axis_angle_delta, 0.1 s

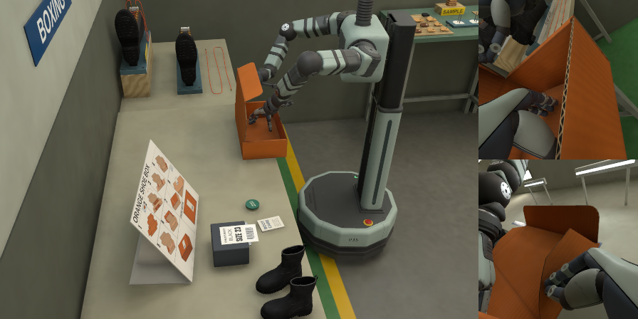R 535 80 914, 30 82 -49, 26 42 87, 0, tips 12 35 103, 18 41 105, 3 41 105, -11 42 102. L 466 146 793, 3 -1 -100, -75 66 -3, 81, tips 12 10 103, 17 -89 104, 3 -89 105, -10 -90 102. Base. Camera 482 1930 1890, 4 -81 -58, -100 -4 -1

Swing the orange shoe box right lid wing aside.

right position: 0.3 1.2 -0.2; rotation: -0.23 -0.26 -0.94 9.0; thumb: 0.1 0.2 0.0; index: 0.0 -0.1 -0.1; middle: 0.0 0.0 0.0; ring: 0.0 0.1 0.0
left position: -0.1 0.3 -1.0; rotation: 0.57 0.82 -0.04 2.0; gripper: 8.0; thumb: 0.1 -0.1 0.1; index: 0.0 -0.1 0.0; middle: -0.1 -0.6 0.0; ring: 0.0 0.0 0.0
base: 0.0 0.0 0.0
